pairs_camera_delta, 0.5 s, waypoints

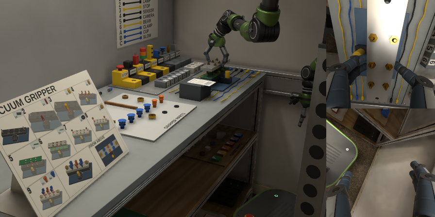R 698 23 1999, -15 64 75, -4 -76 64, 126, tips 0 -75 146, 12 74 147, -12 74 147. L 274 -238 1978, 2 94 34, -87 -15 47, 53, tips 0 36 145, 12 -35 146, -12 -35 147. Base. Camera 1440, 1 -94 -35

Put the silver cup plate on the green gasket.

R: position x=+0 y=+0 z=+0 thumb thumb_x=+0 thumb_y=+0 thumb_z=+0 index index_x=+0 index_y=+0 index_z=+0 middle middle_x=+0 middle_y=+0 middle_z=+0 | L: position x=+0 y=+10 z=+4 grip=-15 thumb thumb_x=+0 thumb_y=-35 thumb_z=-12 index index_x=+0 index_y=+29 index_z=-8 middle middle_x=+0 middle_y=+29 middle_z=-8 | base forward=+0 left=+0 turn_left=+0.0
